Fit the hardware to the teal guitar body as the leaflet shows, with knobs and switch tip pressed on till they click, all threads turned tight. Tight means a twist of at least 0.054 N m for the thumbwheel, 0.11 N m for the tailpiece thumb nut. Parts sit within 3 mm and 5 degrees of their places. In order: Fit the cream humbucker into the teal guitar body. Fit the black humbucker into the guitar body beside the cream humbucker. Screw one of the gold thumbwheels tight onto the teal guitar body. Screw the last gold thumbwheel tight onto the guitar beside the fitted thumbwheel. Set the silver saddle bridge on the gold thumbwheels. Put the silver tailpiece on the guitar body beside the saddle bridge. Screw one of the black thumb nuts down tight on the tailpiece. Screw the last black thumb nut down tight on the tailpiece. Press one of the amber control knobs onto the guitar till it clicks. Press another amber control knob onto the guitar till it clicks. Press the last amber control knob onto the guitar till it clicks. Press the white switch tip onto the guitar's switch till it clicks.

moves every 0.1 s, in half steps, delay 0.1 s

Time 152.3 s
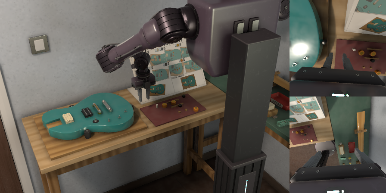C531 R622658667500600500593500537110e677569620 L494737632500600500589500545031e460648567

L604516518e552524553
L603518517
L602520518
L593522515
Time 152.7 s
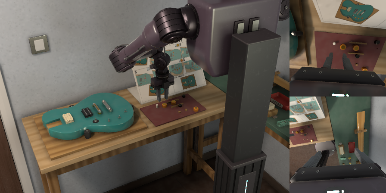C531 R622658667500600500593500537110e677569620 L520742638500600500589500545031e475655580

L583520514
L569518511
L549518508
L528514503
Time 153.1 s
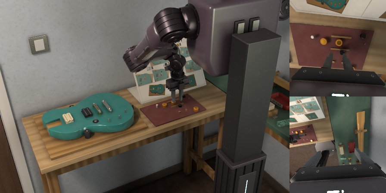C531 R622658667500600500593500537110e677569620 L534746640500600500589500545031e485658586

L513510499
L504506499
hold
hold
